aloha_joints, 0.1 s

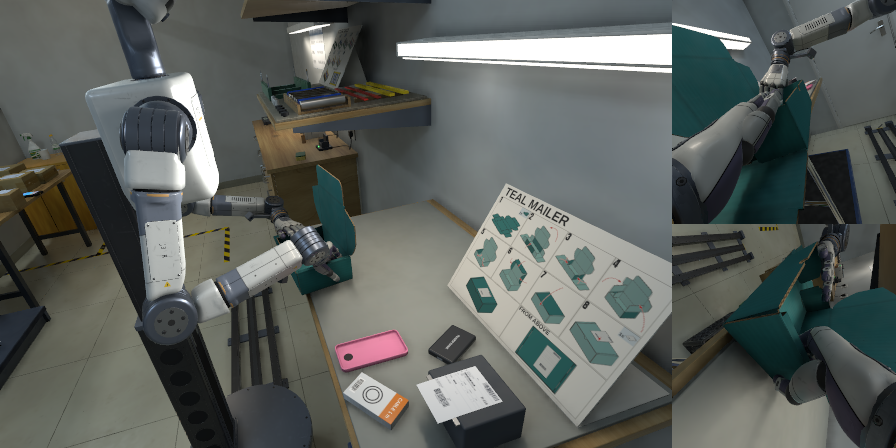R joints -15 14 -12 116 45 -67 -95, 378 -106 940, 49 5 -87, -12 99 -1, 10, tips 15 36 122, 21 62 124, 4 60 125, -12 60 121, -28 61 109. L joints -23 17 -1 98 95 -73 -90, 283 107 923, 1 -64 -77, -31 73 -61, 28, tips 50 -106 74, 27 -143 97, 4 -154 102, -18 -146 96, -39 -122 86. Torso joints 915. Base. Camera 223 -959 1540, 18 87 -45, 96 -26 -11
[-0.399, 0.291, -0.010, 1.718, 1.653, -1.269, -1.569, 0.29, 0.050, -0.106, 0.074, 0.027, -0.143, 0.097, 0.004, -0.154, 0.102, -0.018, -0.146, 0.096, -0.039, -0.122, 0.086, -0.261, 0.252, -0.203, 2.028, 0.782, -1.178, -1.650, 0.10, 0.015, 0.036, 0.122, 0.021, 0.062, 0.124, 0.004, 0.060, 0.125, -0.012, 0.060, 0.121, -0.028, 0.061, 0.109, 0.915, 0.000, 0.000, 0.000]

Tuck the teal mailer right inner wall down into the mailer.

[-0.379, 0.292, -0.018, 1.677, 1.649, -1.273, -1.552, 0.30, 0.049, -0.105, 0.076, 0.027, -0.143, 0.097, 0.004, -0.153, 0.103, -0.019, -0.146, 0.097, -0.044, -0.120, 0.088, -0.254, 0.248, -0.204, 2.022, 0.780, -1.180, -1.646, 0.00, 0.019, 0.059, 0.112, 0.020, 0.052, 0.120, 0.004, 0.048, 0.120, -0.012, 0.057, 0.120, -0.028, 0.059, 0.109, 0.914, 0.000, 0.000, 0.000]
